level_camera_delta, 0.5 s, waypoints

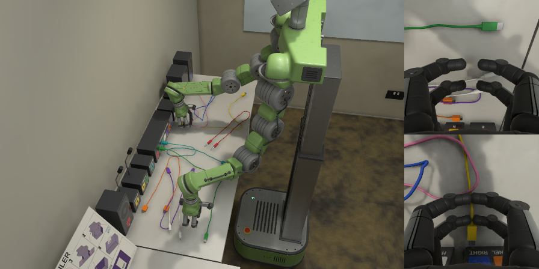R -137 1377 1502, 25 97 -6, -22 0 -98, 0, tips 19 -6 132, 18 5 132, -18 8 130, -18 -8 130. L -92 1325 843, 0 100 0, -23 0 -97, 14, tips 19 15 130, 18 -15 130, -18 -16 130, -18 15 130. Base. Camera 2249, -3 70 72, 100 4 0

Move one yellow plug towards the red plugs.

R507472495500497499501t500505497i500490494m500495497r500505497 L500500500500500500499t500500500i500499500m500500500r500501500 B500500500
